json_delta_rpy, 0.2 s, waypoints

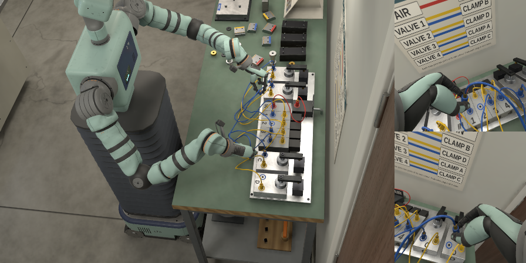R 540 -232 208, 14 43 -89, 97 -25 3, 2, tips 12 30 104, 14 51 105, 5 37 54. L 552 61 206, 7 -44 -90, -99 -14 -1, 3, tips 12 -28 104, 13 -50 106, 6 -38 53. Base. Camera 687 -1132 1615, -20 56 -80, 98 16 -13

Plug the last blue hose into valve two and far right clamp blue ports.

{"right": {"position": {"x": 35.7, "y": 8.5, "z": -14.9}, "rotation": {"roll": 7.8, "pitch": -1.3, "yaw": -1.6}, "grip": 0.00, "thumb": {"thumb_x": 1.8, "thumb_y": 9.8, "thumb_z": -3.0}, "index": {"index_x": 1.4, "index_y": -9.7, "index_z": -3.0}, "middle": {"middle_x": -0.1, "middle_y": 0.0, "middle_z": 0.0}}, "left": {"position": {"x": 37.4, "y": -27.9, "z": -14.7}, "rotation": {"roll": -8.1, "pitch": -1.3, "yaw": 1.1}, "grip": 0.00, "thumb": {"thumb_x": 1.3, "thumb_y": -11.5, "thumb_z": -3.8}, "index": {"index_x": 1.5, "index_y": 12.0, "index_z": -4.8}, "middle": {"middle_x": 0.0, "middle_y": 0.0, "middle_z": -0.2}}, "base": {"forward": -0.1, "left": 0.0, "turn_left": 0.0}}
